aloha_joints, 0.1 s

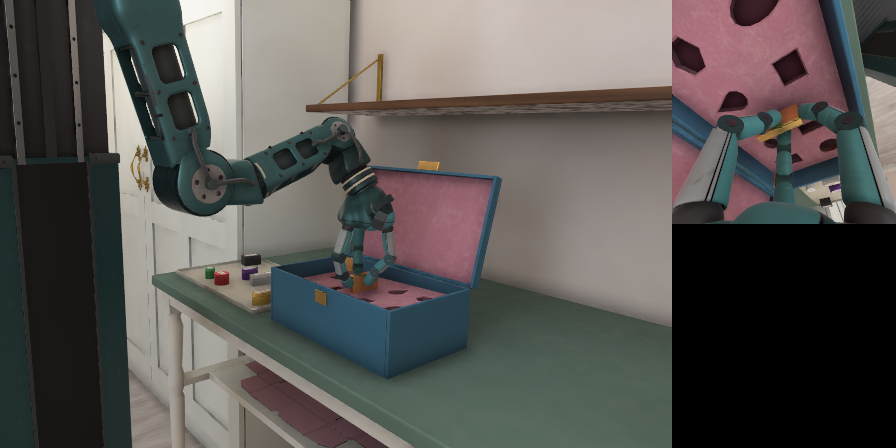R joints -68 9 101 -32 -90 -123, 268 330 105, -5 1 -100, -99 -10 5, 20, tips 0 -13 151, 24 14 153, -12 7 154. Torso joints 719. Base. Camera 605 -486 349, -42 89 -17, 90 43 2
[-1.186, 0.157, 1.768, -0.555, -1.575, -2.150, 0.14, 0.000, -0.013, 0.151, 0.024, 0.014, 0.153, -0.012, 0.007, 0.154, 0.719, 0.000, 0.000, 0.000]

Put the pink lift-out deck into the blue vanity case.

[-1.160, 0.150, 1.760, -0.515, -1.549, -2.150, 0.04, 0.000, -0.004, 0.147, 0.014, 0.008, 0.149, 0.000, -0.001, 0.147, 0.719, 0.000, 0.000, 0.000]
